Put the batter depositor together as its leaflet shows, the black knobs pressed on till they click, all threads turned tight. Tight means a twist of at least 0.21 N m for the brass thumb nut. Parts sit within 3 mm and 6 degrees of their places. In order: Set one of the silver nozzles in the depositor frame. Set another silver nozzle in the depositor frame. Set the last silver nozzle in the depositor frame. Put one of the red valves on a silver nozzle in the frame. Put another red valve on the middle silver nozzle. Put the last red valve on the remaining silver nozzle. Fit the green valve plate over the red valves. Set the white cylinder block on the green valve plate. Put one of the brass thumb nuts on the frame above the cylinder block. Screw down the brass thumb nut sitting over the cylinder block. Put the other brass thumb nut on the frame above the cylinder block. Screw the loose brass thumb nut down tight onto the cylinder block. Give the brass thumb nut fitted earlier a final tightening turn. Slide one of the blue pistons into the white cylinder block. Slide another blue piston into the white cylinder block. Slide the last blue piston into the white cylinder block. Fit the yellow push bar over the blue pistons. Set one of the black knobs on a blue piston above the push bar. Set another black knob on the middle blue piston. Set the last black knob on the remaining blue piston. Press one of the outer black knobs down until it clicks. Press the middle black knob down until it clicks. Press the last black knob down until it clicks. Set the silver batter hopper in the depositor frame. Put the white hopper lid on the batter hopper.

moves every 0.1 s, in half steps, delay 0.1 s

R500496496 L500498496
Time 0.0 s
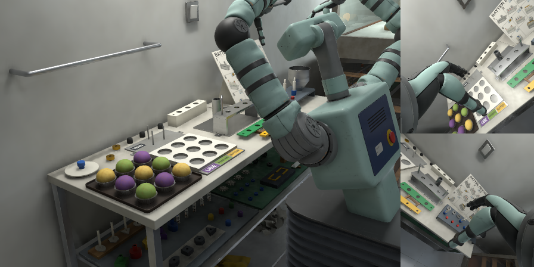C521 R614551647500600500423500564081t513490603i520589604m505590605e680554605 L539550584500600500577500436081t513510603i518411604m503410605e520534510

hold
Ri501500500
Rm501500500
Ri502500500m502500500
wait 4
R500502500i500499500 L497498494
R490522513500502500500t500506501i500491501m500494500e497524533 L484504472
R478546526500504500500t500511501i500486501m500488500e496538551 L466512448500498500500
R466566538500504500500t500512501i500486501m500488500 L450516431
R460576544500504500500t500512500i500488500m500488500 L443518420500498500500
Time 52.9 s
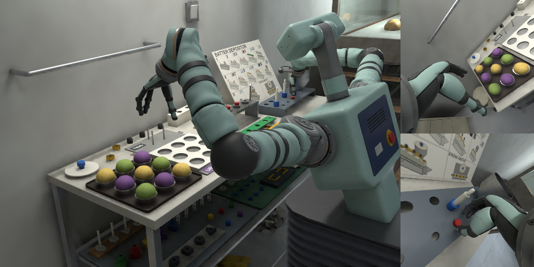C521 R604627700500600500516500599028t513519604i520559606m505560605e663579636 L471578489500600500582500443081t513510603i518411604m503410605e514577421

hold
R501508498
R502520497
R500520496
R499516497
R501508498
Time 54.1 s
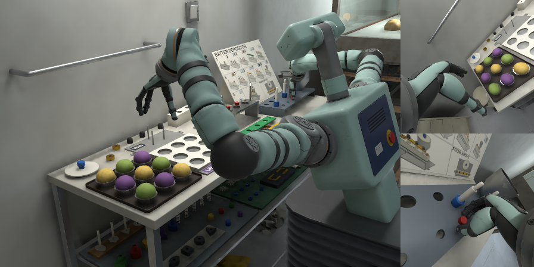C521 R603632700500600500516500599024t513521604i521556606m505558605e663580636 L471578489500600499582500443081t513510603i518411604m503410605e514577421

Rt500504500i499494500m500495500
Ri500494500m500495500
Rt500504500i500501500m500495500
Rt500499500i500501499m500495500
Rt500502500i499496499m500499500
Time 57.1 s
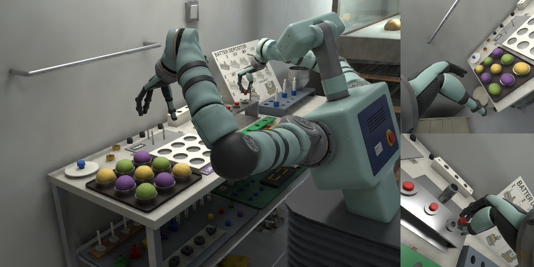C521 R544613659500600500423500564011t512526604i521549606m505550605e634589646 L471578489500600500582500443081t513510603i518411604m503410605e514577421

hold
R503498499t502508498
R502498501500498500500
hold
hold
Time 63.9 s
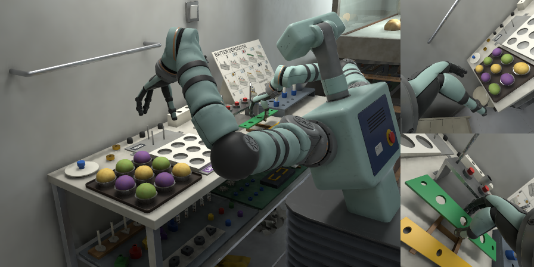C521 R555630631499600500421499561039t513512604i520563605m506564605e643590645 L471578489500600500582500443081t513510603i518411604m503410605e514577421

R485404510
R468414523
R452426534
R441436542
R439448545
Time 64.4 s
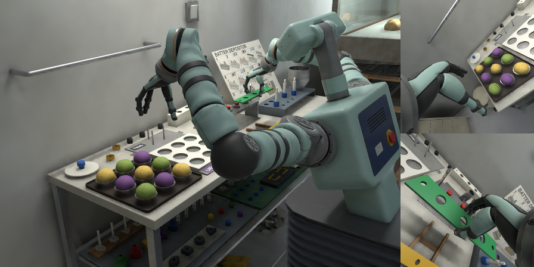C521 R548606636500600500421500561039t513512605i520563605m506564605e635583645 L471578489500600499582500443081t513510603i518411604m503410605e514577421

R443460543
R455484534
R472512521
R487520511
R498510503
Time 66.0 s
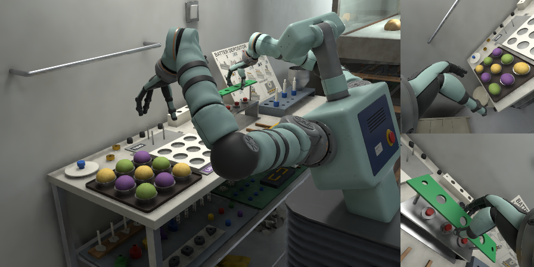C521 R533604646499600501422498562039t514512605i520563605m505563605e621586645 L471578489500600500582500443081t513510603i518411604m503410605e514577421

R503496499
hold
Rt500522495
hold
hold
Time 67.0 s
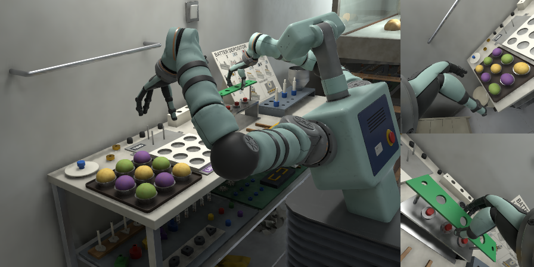C521 R534604646499600501421498562039t513512605i520563605m505563605e621586646 L471578489500600500582500443081t513510603i518411604m503410605e514577421

R503502499
R503506499
R503508499
R503508499
R503506499
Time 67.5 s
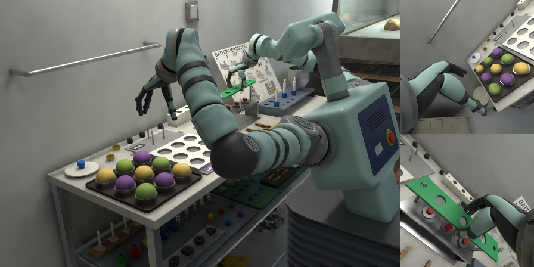C521 R533605646499600501420498560039t513512605i520563605m505563605e622587646 L471578489500600500582500443081t513510603i518411604m503410605e514577421

R503504499
hold
hold
hold
R503496499496500502500
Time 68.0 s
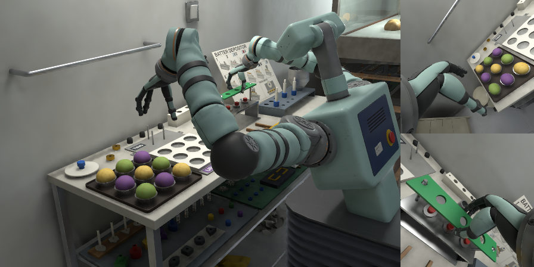C521 R534607646499600501420499560039t513512605i520563605m505563605e622587646 L471578489500600500582500443081t513510603i518411604m503410605e514577421

R503496499494500506500
R503500499495500504500
R503504499
R503506499
R503508499
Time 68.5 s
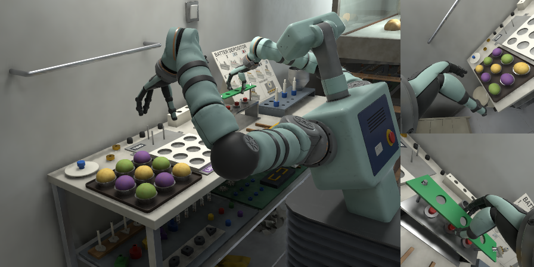C521 R534608646497600498420499560039t513512605i520563605m505563605e624588646 L471578489500600500582500443081t513510603i518411604m503410605e514577421

R503508499
R503508499
R503508499
R503508499
R503508499
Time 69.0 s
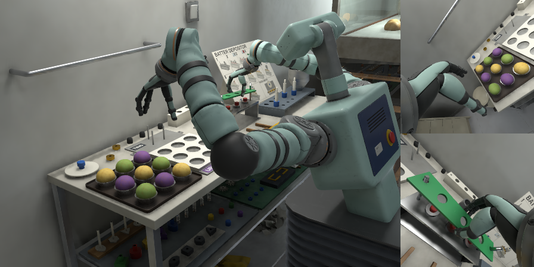C521 R534611646497600498420499560039t513512604i520563605m505563605e624590646 L471578489500600500582500443081t513510603i518411604m503410605e514577421

R503508499
R503508499
R503506499
R503506499
R503508499
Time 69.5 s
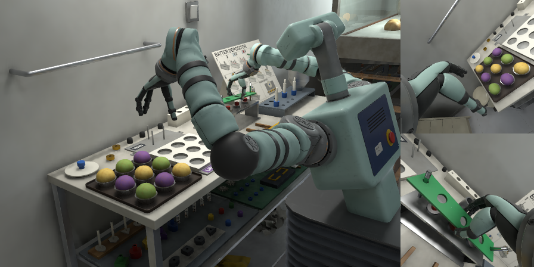C521 R534614646497600498420499560039t513512604i520563605m505564605e625591646 L471578489500600500582500443081t513510603i518411604m503410605e514577421

R503508499
R503510499
R503510499
R503508499
R503508499
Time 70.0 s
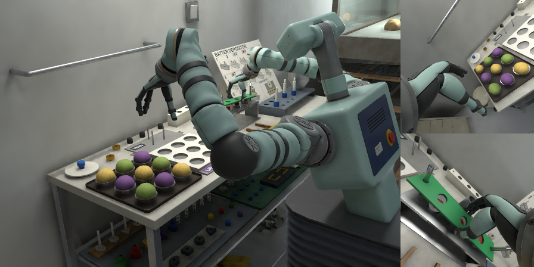C521 R534617646497600498420499560038t513513604i520564605m505564605e625592647 L471578489500600500582500443081t513510603i518411604m503410605e514577421

R503494499
hold
hold
hold
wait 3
R501494498504500498500t500521496
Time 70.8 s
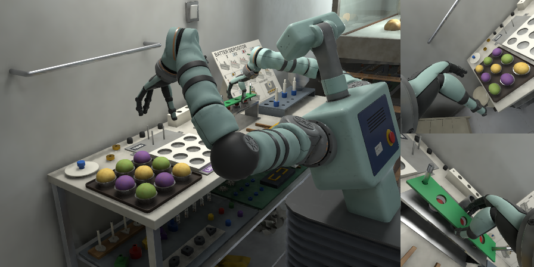C521 R534617646497600498420499560039t513512604i520564605m505564605e625593647 L471578489500600500582500443081t513510603i518411604m503410605e514577421

R501494498507500495500
R501498498506500497500
R503504499
R503506499
R503506499
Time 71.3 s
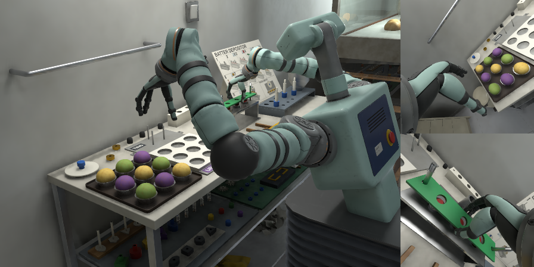C521 R533617646499600502420498560039t513512605i520563605m505563605e624592646 L471578489500600500582500443081t513510603i518411604m503410605e514577421

R503506499
R503506499
R503506499
R503506499
R503506499
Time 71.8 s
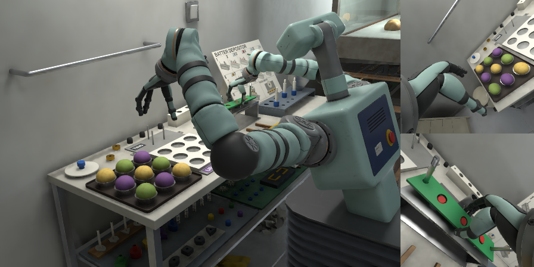C521 R534620646499600502420498560039t513512605i520563605m505563605e624593647 L471578489500600500582500443081t513510603i518411604m503410605e514577421

R503504499
R503502499
hold
hold
Rt500515498i500493499m500492498
R503500499t500504500i500498500m500498500
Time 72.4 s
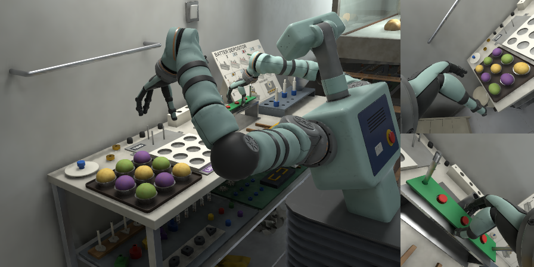C521 R534621646499600502420498560039t513512605i520563605m505563605e625594647 L471578489500600500582500443081t513510603i518411604m503410605e514577421

Rt500499500i500501500m500501500
R503496499t500499500i500502500m500502500
Rt500499500i500502500m500502500
R502490501t500498500i500502500m500502500
R502472501t500494500i500506500m500506500
R502456504t500493500i500508500m500508500
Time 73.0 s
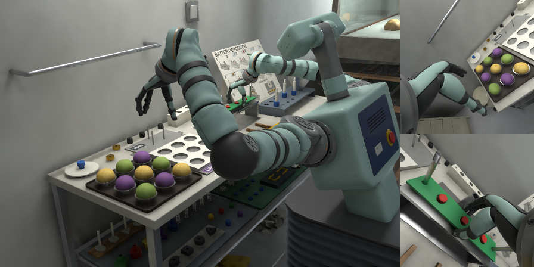C521 R534621646499600502420498560044t513510605i520566606m505566605e624594647 L471578489500600499582500443081t513510603i518411604m503410605e514577421

R505452515t500496500
R508456526501498503500
R507462532502498504500
R507468532502500504500
R505480519
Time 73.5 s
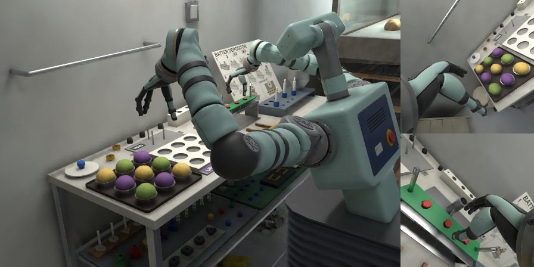C521 R534610651498600503419497559057t513504605i520574606m505574605e625590646 L471578489500600500582500443081t513510603i518411604m503410605e514577421

R504492505
hold
hold
R503496499
B505505501
B514515502
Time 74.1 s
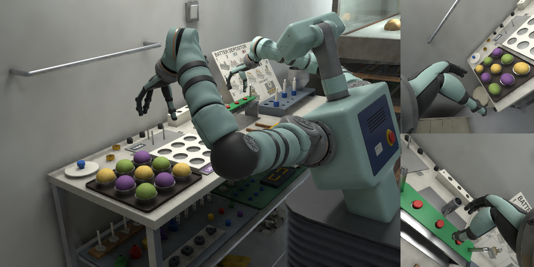C521 R535608654497600503419496559057t513504605i520574606m505574605e626589646 L471578489500600500582500443081t513510603i518411604m503410605e514577421

B523525504
B531533505
B536539506
B539543506
B540543507
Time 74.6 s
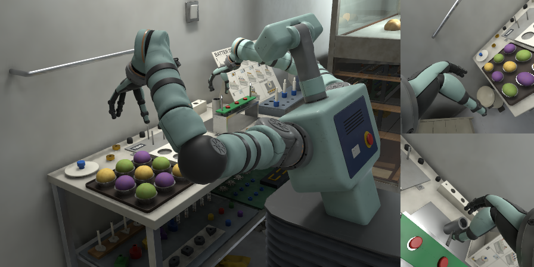C521 R512608650497600503419496558057t513504605i520574606m505574605e603589644 L451578485500600499583500445081t513510603i518411604m503410605e496577417

B538541507
B534536506
B527530504
B519521503
B510510502
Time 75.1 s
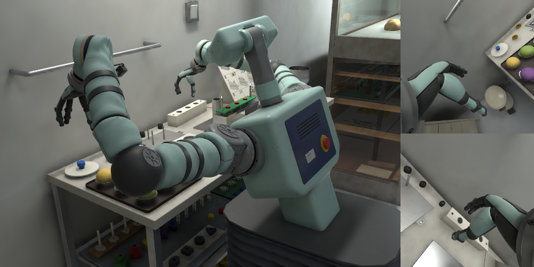C521 R480608643497600503417496556057t513504605i520574606m505574605e572589639 L423578476500600500585499447081t513510603i518411604m503410605e470577410

hold
hold
hold
hold
hold
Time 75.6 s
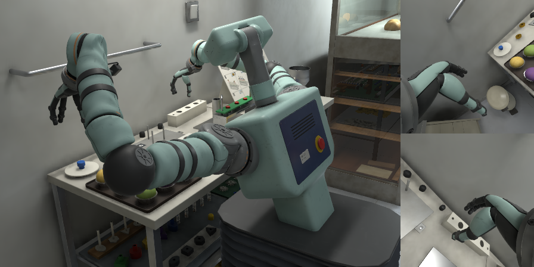C521 R478607643496600503417495556057t513504605i520574606m505574605e568589639 L421577476500600500585500447081t513510603i518411604m503410605e466577409

hold
hold
R507498504
R508512529501500503500
R511526557503498507500
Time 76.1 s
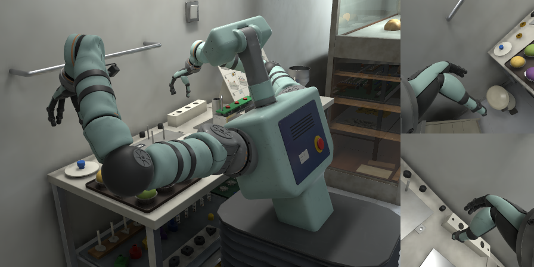C521 R477608643497600503417496556057t513504605i520574606m505574605e568589639 L420578475500600500585500447081t513510603i518411604m503410605e466577409

R516534575505498508500
R518536583505498508500
R520536584505498508500
R519534578505498508500
R516530565506498506500
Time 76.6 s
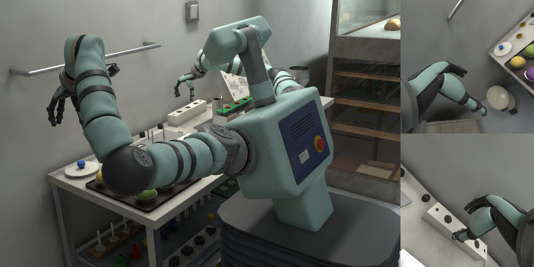C521 R481617663490599506416489554057t513504605i520574606m505574605e576596640 L420578476500600500585500447081t513510603i518411604m503410605e466577409

R511524550504498505500
R508510529
hold
hold
hold
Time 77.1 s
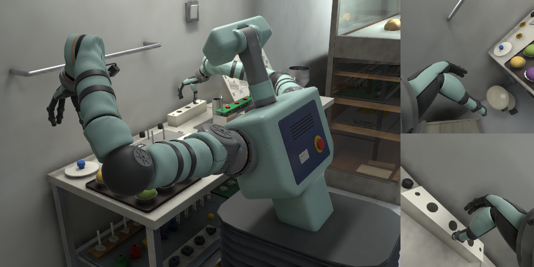C521 R483623675487599508416485552057t513504605i520574606m505574605e578599640 L420578476500600500585500447081t513510603i518411604m503410605e466577409

R501498498
hold
hold
hold
Re497490501
R501496498e500472500
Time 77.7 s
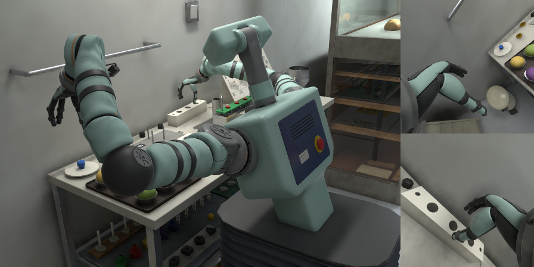C521 R483623675487599508416485552057t513504605i520574606m505574605e578599640 L420578476500600499585500447081t513510603i518411604m503410605e466577409

Re501462498
Re502460497
Re499464497
Re498466496
Re495472497
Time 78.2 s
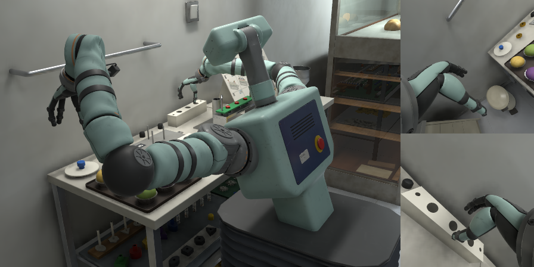C521 R483623675487599508416484552057t513504605i520574606m505574605e579589639 L421578475500600500585500447081t513510603i518411604m503410605e466577409

hold
hold
hold
hold
R503516499
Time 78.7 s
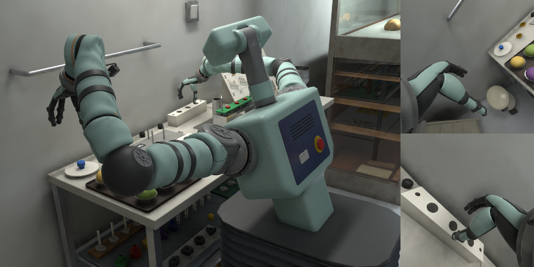C521 R483623675487599508416485552057t513504605i520574606m505574605e580585638 L420578476500600500585500447081t513510603i518411604m503410605e466577409

R502532497
R501522498
hold
R503498499
hold
hold
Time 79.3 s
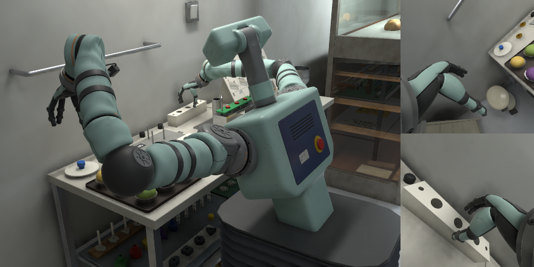C521 R483628675487599508416485552057t513504605i520574606m505574605e580587639 L420578476500600500585500447081t513510603i518411604m503410605e466577409

hold
R501514498
R501532498
R501534498
R501528498
R502514497
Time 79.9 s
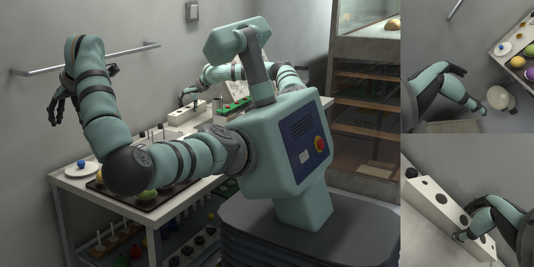C521 R483634675487599508416485552057t513504605i520574606m505574605e580589639 L420578476500600500585500447081t513510603i518411604m503410605e466577409

hold
R503498499
hold
Rt500502500i500498500m500497500
R501496498t500504500i500496500m500495500
Rt500504500m500495500
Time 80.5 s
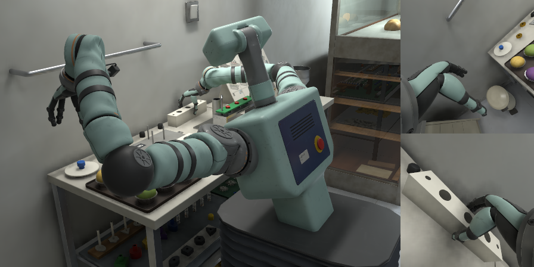C521 R483636674487599508416485552057t513504605i520574606m505573605e580590639 L420578476500600500585500447081t513510603i518411604m503410605e466577409

Rt500504500i500496500m500495500
Rt500504500i500495500m500495500
Rt500504500m500495500
Rt500504500i500495500m500500499
Rt500504500i499500500m500501500
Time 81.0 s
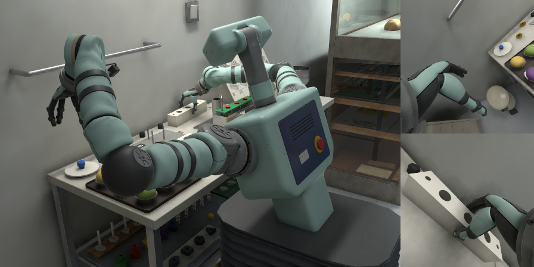C521 R482636674487599508416485552045t513510605i520568606m505567606e579590639 L420578476500600499585500447081t513510603i518411604m503410605e466577409

Rt500510499i499495499m500494499
Rt501521496i499489498m500488497
R503494499t502529492i499484497m499483495
R503476499
R504452498t502529492i499483497m499483495
R507426493e502474497
R514408490e506466494
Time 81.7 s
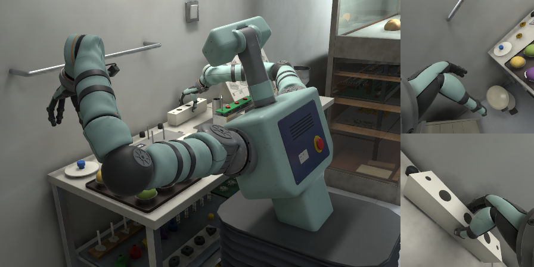C521 R483632675487599508416485553041t513513605i520566605m505566605e580589639 L420578476500600499585500447081t513510603i518411604m503410605e466577409

R524400485502502501500e513464494
R536402478502504501500t502531491i498485497
R551416469500504500500
R563426465500504500500
R575440458500504500500
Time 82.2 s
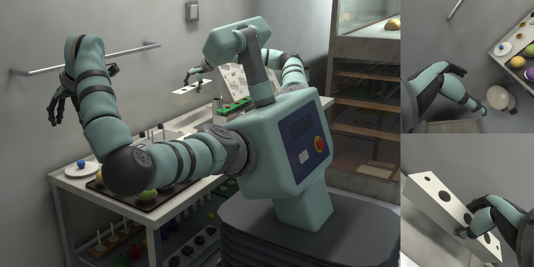C521 R491609670487599509418484554040t513512605i520565605m505565605e588579636 L420578476500600499585500447081t513510603i518411604m503410605e466577409

R582454453498504499500
R584460451498504499500
R584462451498504499500
R584462451498504499500
R582464453
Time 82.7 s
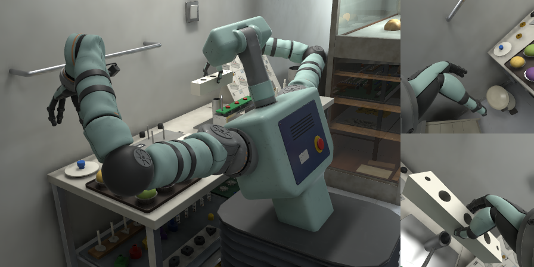C521 R512597658487599510420484557040t513512605i520565605m505565605e609574627 L420577476500600499585500447081t513510603i518411604m503410605e466577409

R579468455500504500500
R569476459
R554488468498502499500
R537498479e527506477
R519500489
